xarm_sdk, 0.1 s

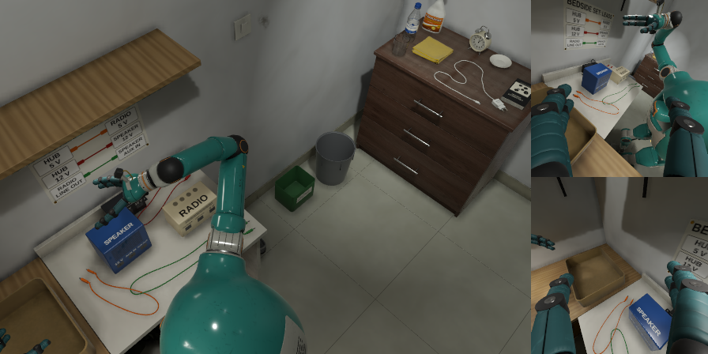R 417 -206 477, 82 43 -38, 46 -89 -2, 126, tips 0 -75 146, 12 74 147, -12 74 147. L 450 183 410, -11 -95 -30, -94 0 33, 126, tips 0 75 145, 12 -74 147, -12 -74 147. Base. Camera -227 376 1553, 15 -59 -80, -97 -25 0
right.set_servo_cartesian([417.0, -206.5, 476.6, -176.5, -67.4, 24.0])
right.set_gripper_position(850)
right.move_thumb(0.0, -74.9, 145.6)
right.move_index(11.5, 73.6, 146.7)
right.move_middle(-11.5, 73.6, 146.7)
left.set_servo_cartesian([449.9, 183.0, 410.3, 132.3, -63.2, -45.7])
left.set_gripper_position(850)
left.move_thumb(0.0, 75.2, 145.4)
left.move_index(11.5, -74.1, 146.5)
left.move_middle(-11.5, -74.1, 146.5)
base.move(0.0, 0.0, 0.0)

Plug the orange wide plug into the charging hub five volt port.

right.set_servo_cartesian([416.7, -209.6, 472.5, -176.3, -66.9, 24.3])
